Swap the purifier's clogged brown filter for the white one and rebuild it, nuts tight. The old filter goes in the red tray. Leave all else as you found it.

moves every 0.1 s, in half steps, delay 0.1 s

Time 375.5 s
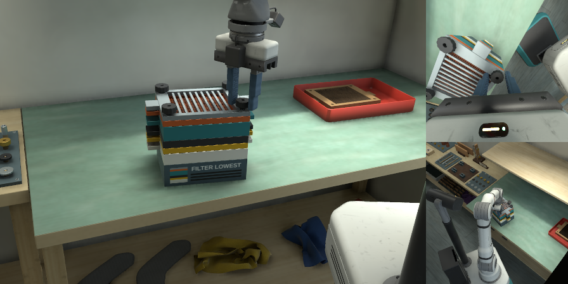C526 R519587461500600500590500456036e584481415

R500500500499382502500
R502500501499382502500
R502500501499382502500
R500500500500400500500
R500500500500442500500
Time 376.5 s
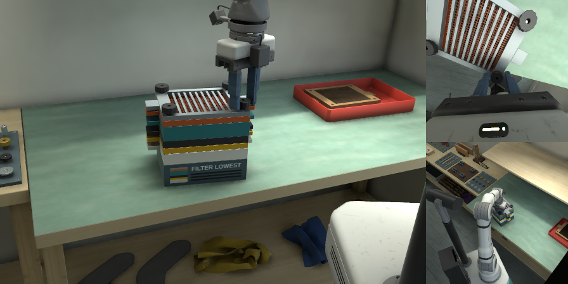C526 R519587461500600499574500568035e584482415

hold
hold
hold
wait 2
R500498500500546500500
R500498500500594500500
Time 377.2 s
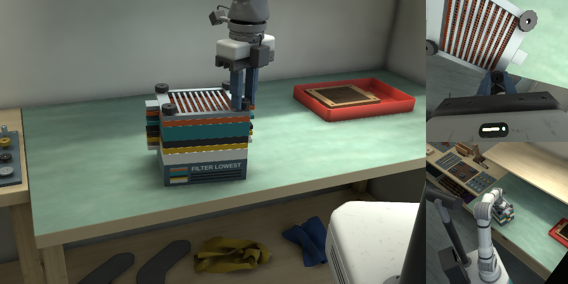C526 R519587461500600500580500560026e584482415

R500498500500616500500
R500498500500618500500
R500498500500618500500
R500498500501618498500
R500498500501618498500
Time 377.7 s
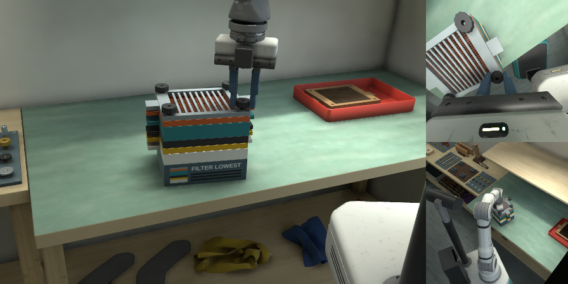C526 R519588461500600500592500461026e584481415

R500498500501618498500
R500498500501618498500
R498498499501618498500
R498498499500618500500
R498498499500618500500
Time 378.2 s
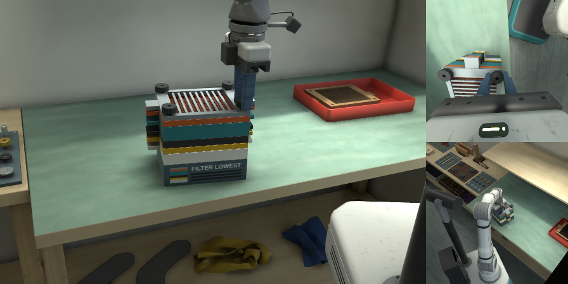C526 R519588461500600500513500401026e585481415

R498498499498618499500
R500498500500618500500
R500498500500618500500
R500498500500618500500
R500498500500618500500
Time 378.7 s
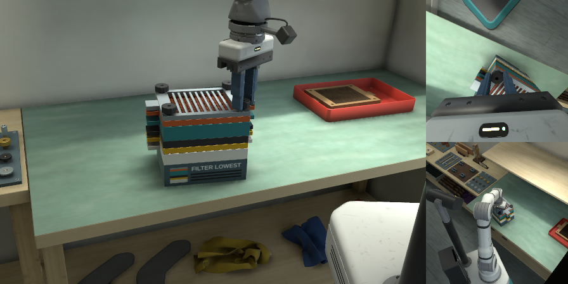C526 R519588461500600501421500439026e585481415

R500498500500618500500
R500498500500618500500
R500498500498616499500
R500498500498616499500
R500498500501618498500
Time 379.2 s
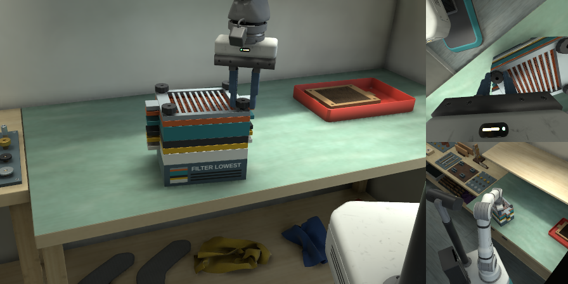C526 R519588461500600500407500537026e584481415

R500498500501618498500
R500498500501618498500
R500498500501618498500
R500498500499618498500
R500498500499618498500
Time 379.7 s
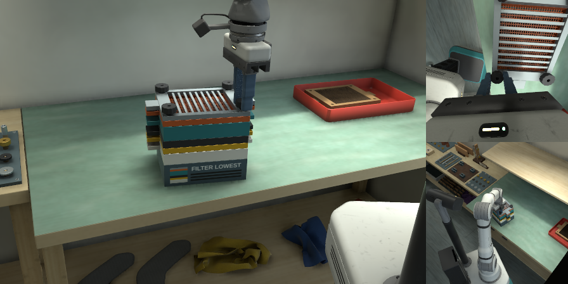C526 R519588461500600500486500599026e584481415

R500498500499610498510
R500498500500572500509
R500498500500530500500
hold
hold
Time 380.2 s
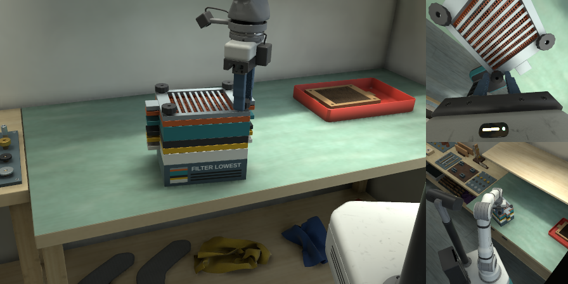C526 R519587461500600500538500592035e584481415

hold
hold
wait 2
R500500500500454500500
R500500500500408500500
R500500500500384500500
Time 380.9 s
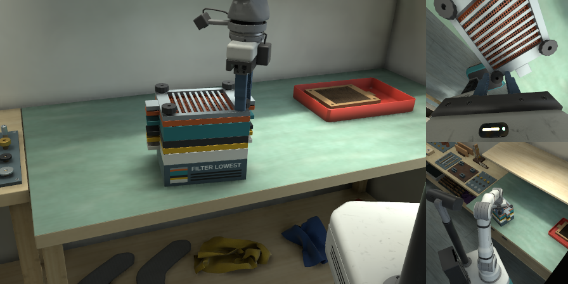C526 R519588461501600500508500600035e584482415

R500500500499382502500
R500500500498382501500
R500500500500382500500
R500500500500382500500
R501498498500382500500
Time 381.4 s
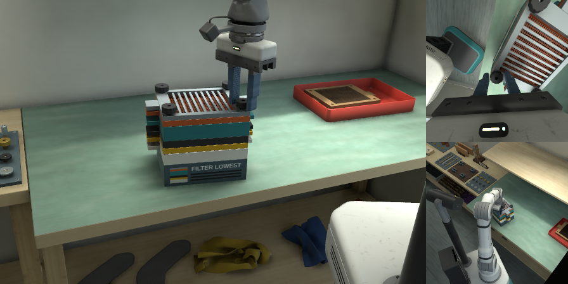C526 R519588461501600500418500557035e584482415

R502498501499382502500
R500500500499382502500
R500500500500382500500
R500500500500382500500
R500500500500382500500
